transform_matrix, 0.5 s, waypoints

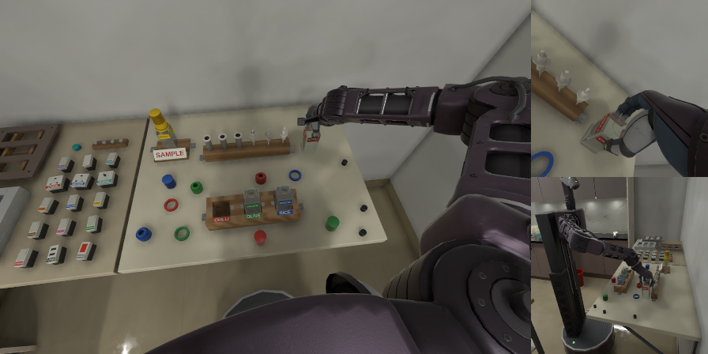R 542 -318 140, 0 0 -100, 97 -24 0, 38, tips 12 13 104, 20 64 105, 5 64 105, -8 34 49, -18 33 45. Base. Head -19 58. Camera 117 -25 660, 51 -17 -84, -32 -95 0
matrix: 0.245 0.970 0.004 0.542 0.970 -0.244 -0.003 -0.318 -0.002 0.004 -1.000 0.140; gripper: 0.038; thumb: 0.012 0.013 0.104; index: 0.020 0.064 0.105; middle: 0.005 0.064 0.105; ring: -0.008 0.034 0.049; little: -0.018 0.033 0.045
base: 0.000 0.000 0.000
head: -0.325 1.004

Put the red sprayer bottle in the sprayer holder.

matrix: -0.248 0.969 0.000 0.499 0.969 0.248 0.005 -0.200 0.005 0.001 -1.000 0.190; gripper: 0.023; thumb: 0.016 0.048 0.093; index: 0.018 0.045 0.100; middle: 0.005 0.046 0.099; ring: -0.008 0.035 0.047; little: -0.018 0.034 0.044
head: -0.323 1.005
